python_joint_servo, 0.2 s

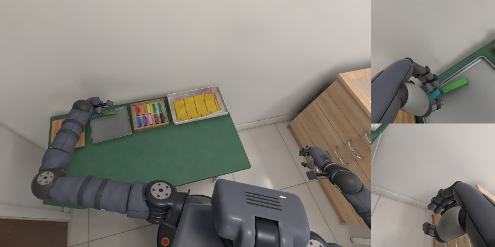R joints 86 91 -82 137 -115 54 -141, 442 -300 111, 17 4 -99, 95 25 17, 25, tips 15 27 125, 21 67 125, 4 67 125, -12 67 121, -28 69 109. L joints 59 106 -71 90 82 -45 26, 398 691 59, 0 0 -100, -83 -55 0, 19, tips 15 -30 124, 24 -64 126, 6 -64 126, -10 -41 65, -21 -39 59. Torso joints 528. Base. Camera 20 145 924, 46 11 -88, 30 -95 3
right.servo_j([1.496, 1.594, -1.428, 2.386, -2.006, 0.935, -2.452])
right.gripper.move(0.025)
right.move_thumb(0.015, 0.027, 0.125)
right.move_index(0.021, 0.067, 0.125)
right.move_middle(0.004, 0.067, 0.125)
right.move_ring(-0.012, 0.067, 0.121)
right.move_little(-0.028, 0.069, 0.109)
left.servo_j([1.038, 1.842, -1.247, 1.571, 1.432, -0.779, 0.459])
left.gripper.move(0.019)
left.move_thumb(0.015, -0.030, 0.124)
left.move_index(0.024, -0.064, 0.126)
left.move_middle(0.006, -0.064, 0.126)
left.move_ring(-0.010, -0.041, 0.065)
left.move_little(-0.021, -0.039, 0.059)
torso.move(0.528)
base.move(0.000, 0.000, 0.000)

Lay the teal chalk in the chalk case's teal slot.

right.move_thumb(0.015, 0.026, 0.124)
left.servo_j([1.017, 1.825, -1.252, 1.522, 1.369, -0.785, 0.583])
left.move_thumb(0.015, -0.031, 0.125)
left.move_little(-0.021, -0.038, 0.059)
